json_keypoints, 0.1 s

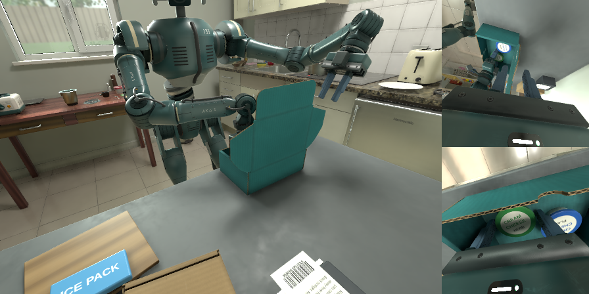R 483 -5 823, 14 0 -99, 1 100 0, 86. L 578 218 1042, -1 -50 -87, 100 0 -2, 32. Base. Camera 925 -370 1203, -76 45 -47, 52 85 -4
{"right": {"points": [466.4, -4.5, 941.7, 481.9, -57.9, 823.0, 483.4, 47.8, 822.7]}, "left": {"points": [579.4, 277.6, 1146.0, 603.6, 217.9, 1041.4, 551.8, 217.9, 1042.3]}, "base": [0.0, 0.0, 0.000]}

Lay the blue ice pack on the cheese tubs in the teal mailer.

{"right": {"points": [466.3, -4.8, 985.4, 482.1, -58.2, 866.7, 483.6, 47.4, 866.4]}, "left": {"points": [579.2, 277.4, 1146.1, 603.5, 217.9, 1041.5, 551.7, 217.9, 1042.4]}, "base": [-0.1, 0.2, 0.000]}
